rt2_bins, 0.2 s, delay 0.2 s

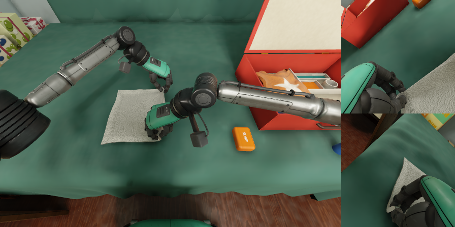R 479 33 38, 0 1 -100, 0 100 1, 0, tips 16 45 121, 23 59 125, 4 57 124, -10 43 56, -22 42 51. L 687 37 37, 0 -1 -100, 1 100 -1, 0, tips 19 -46 121, 24 -61 126, 5 -54 123, -10 -43 56, -22 -41 51. Base. Head 0 27. Camera 294 0 437, 56 0 -83, 0 -100 0

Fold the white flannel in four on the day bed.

0 128 112 128 128 128 128 255 128 128 128 128 128 128 128 128 128 128 128 128 128 128 128 128 112 128 128 128 128 255 128 128 128 128 128 128 128 128 128 128 128 128 128 128 128 128 128 128 128 128
